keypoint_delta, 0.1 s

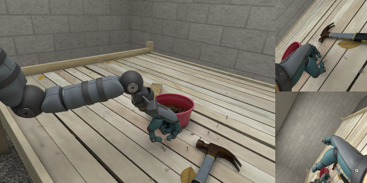R 138 32 39, -3 -17 98, 100 -5 2, 96, tips 15 -12 123, 21 106 124, 4 106 125, -13 107 122, -28 104 102. L 99 380 464, 1 100 -5, -95 -1 -33, 6, tips 18 -32 106, 18 -63 108, 6 -43 74, -10 -40 66, -21 -39 59. Camera 858, 2 42 91, 100 -5 0

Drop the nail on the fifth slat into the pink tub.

R500500500500500500500500500 L502519502498499496506499499t500501500i500501500m500500500r500500500l500500500
